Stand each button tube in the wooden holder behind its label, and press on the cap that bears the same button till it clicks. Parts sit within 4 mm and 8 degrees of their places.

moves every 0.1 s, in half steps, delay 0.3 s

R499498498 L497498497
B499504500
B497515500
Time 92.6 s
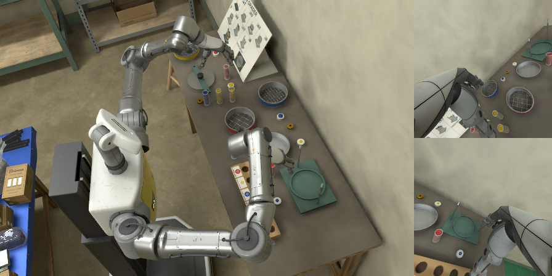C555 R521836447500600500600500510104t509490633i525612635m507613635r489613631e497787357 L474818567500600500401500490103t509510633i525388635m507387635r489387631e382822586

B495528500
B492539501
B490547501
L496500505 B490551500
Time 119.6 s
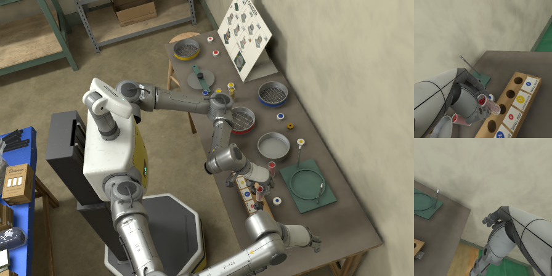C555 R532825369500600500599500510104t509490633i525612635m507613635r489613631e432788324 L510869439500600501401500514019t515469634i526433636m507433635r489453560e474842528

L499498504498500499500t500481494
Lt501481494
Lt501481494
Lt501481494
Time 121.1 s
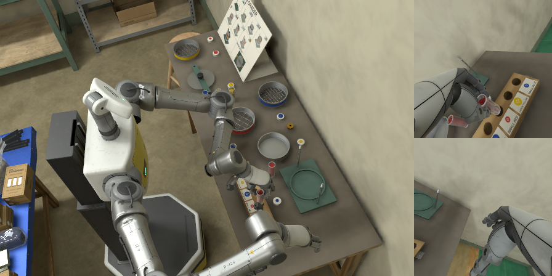C555 R532825369500600500599500510104t509490633i525612635m507613635r489613631e432789324 L510870438500600500401500513019t515469634i526433636m507433635r489453560e474841529

L498528501t501482494
L498528501t501482495
L497526503t501481495
L497522503t501481495
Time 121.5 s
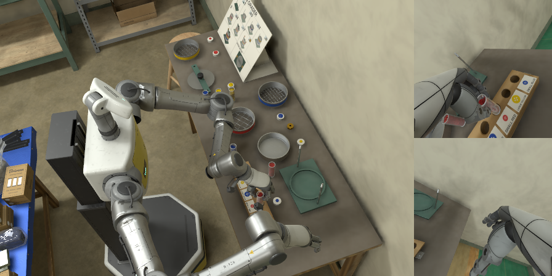C555 R532825369500600500599500510104t509490633i525612635m507613635r489613631e432789324 L510876438499600500401499513019t515469634i526433636m507433635r489453560e473844529

L499510502t501481494
Lt501481494
L498498501t501481494
Lt501481494
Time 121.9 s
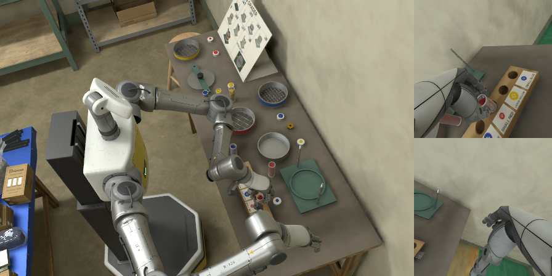C555 R532825369500600500599500510104t509490633i525612635m507613635r489613631e432789324 L510881438499600500401499513020t515469634i526433636m507433635r489453560e472847529

Lt501485496i498509497m499506498
Lt500494499i499503499m500502499
Lt500501500i500499500m501500500
Lm500499500
Lt500501500i500499500m500499500
Li500499500
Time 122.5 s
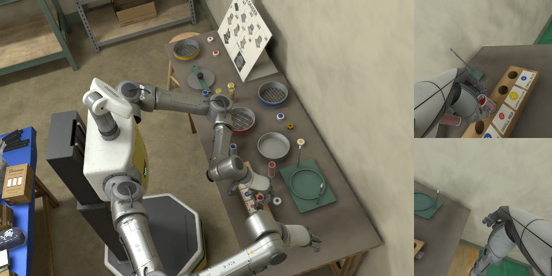C555 R532825369500600500599500510104t509490633i525612635m507613635r489613631e432789324 L510881438499600500401499513021t515470634i526433636m507432635r489453560e472847529

Lt500502500i500497500m500497500
Lt500503500m500497500
hold
Lt500500499i500497500m500498500r500502504
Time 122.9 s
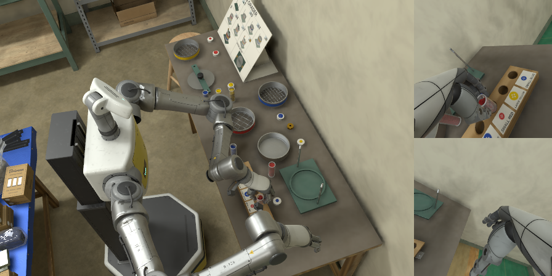C555 R532825369500600500599500510104t509490633i525612635m507613635r489613631e432789324 L510881438499600500401499513025t515472634i526430636m507431635r489453560e472847529

L498496501t500499500r500503507
L497484503t500502500i499495499m500495500r500503507
L496470507t499506500i499493499m500492500r500501506
L496458522r500500504e508474515
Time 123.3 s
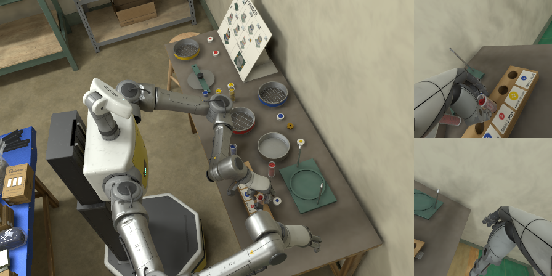C555 R532825369500600500599500510104t509490633i525612635m507613635r489613631e432789324 L510881438499600500401499513029t515473634i527427636m507427635r489455564e472847529

L492452541i500496500r500500503
L487462571500504500500t500501500
L483482597500508500500
L482492616500510500500
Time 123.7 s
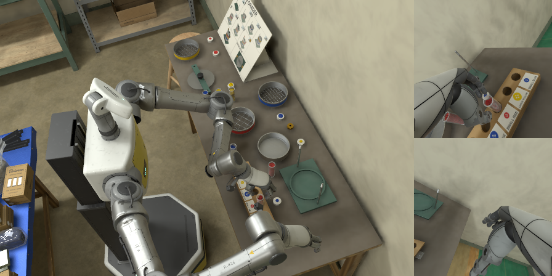C555 R532825369500600500599500510104t509490633i525612635m507613635r489613631e432788324 L509873443500600500401500513042t514479634i526420635m507420635r489457570e473842534

L479494623502510501500e465500623
L479496623501512502500e456494625
L479496623501514502500e445490625
L479498623499514502500
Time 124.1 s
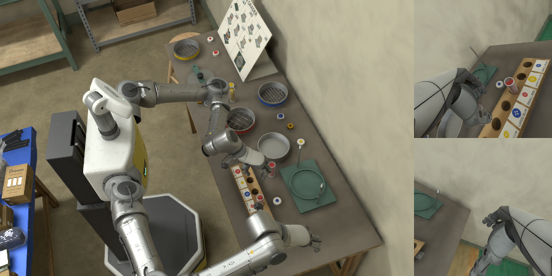C555 R532825369500600500599500510104t509490633i525612635m507613635r489613631e432788324 L506870466500600500402501520043t514479634i526420635m507419635r489457571e468843557

L479498625499514502500
L479496625502514501500
L477496623502514501500
L477496623499514502500
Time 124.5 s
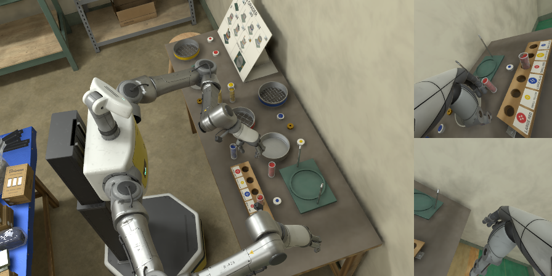C555 R532825369500600500599500510104t509490633i525612635m507613635r489613631e432788324 L502869493500600499405500530043t514479634i526420635m507419635r489457571e453841585

L479496623499514502500
L479496623500514500500e391436578
L479496623500514500500
L479496623500514500500
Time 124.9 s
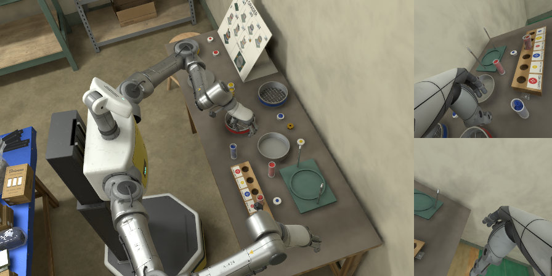C555 R532825369500600500599500510104t509490633i525612635m507613635r489613631e432788324 L497869520500600500409500541043t514479634i526420635m507419635r489457571e430833607

L480496621500512500500
L480496621499512502500
L480494621501512502500
L481494618502512501500
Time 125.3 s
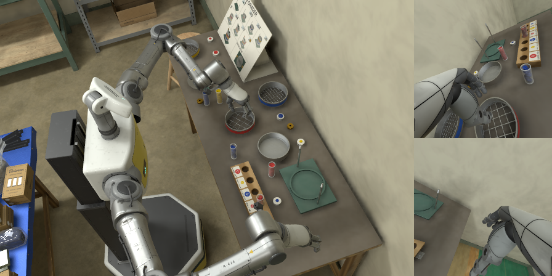C555 R532824369500600500599500510104t509490633i525612635m507613635r489613631e432788324 L493868547500600500414500550043t514479634i526420635m507419635r489457571e405817619

L481496609500512500500
L484500593500510500500
L486506575500506500500
L489514549
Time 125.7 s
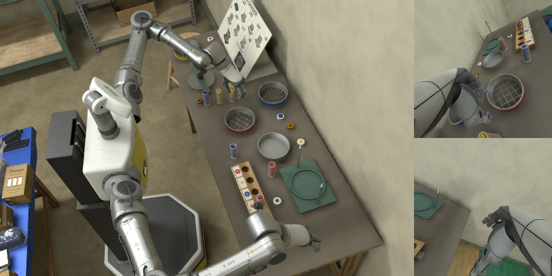C555 R532825369500600500599500510104t509490633i525612635m507613635r489613631e432789324 L489867572500600500419500558043t514479634i526420635m507419635r489457571e389801621

L494518527502502501500
L497512511
hold
L498498499
